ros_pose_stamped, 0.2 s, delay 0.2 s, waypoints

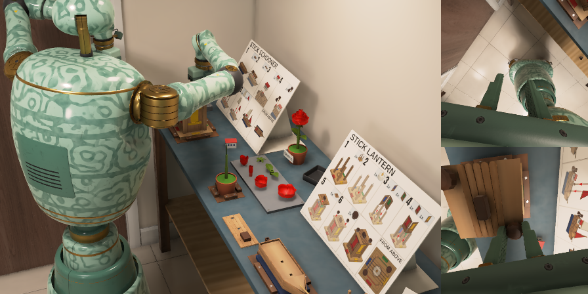R 588 -90 150, -1 1 -100, 82 -57 -1, 25. L 384 181 245, 2 0 -100, -21 -98 0, 36. Base. Camera -1164 -1089 1143, 76 40 -51, 47 -88 0
right_pose: {position: {x: 0.5877, y: -0.0897, z: 0.1505}, orientation: {x: -0.885, y: -0.466, z: 0.000, w: 0.005}}
right_gripper: {position: 0.0248}
left_pose: {position: {x: 0.3842, y: 0.1809, z: 0.2454}, orientation: {x: -0.994, y: 0.108, z: -0.008, w: 0.001}}
left_gripper: {position: 0.0359}
base: {forward: 0.0000, left: 0.0000, turn_left: 0.000}

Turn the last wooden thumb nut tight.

right_pose: {position: {x: 0.5869, y: -0.0887, z: 0.1506}, orientation: {x: -0.917, y: -0.399, z: 0.000, w: 0.005}}
right_gripper: {position: 0.0000}
left_pose: {position: {x: 0.3834, y: 0.1816, z: 0.2453}, orientation: {x: -0.994, y: 0.108, z: -0.008, w: 0.001}}
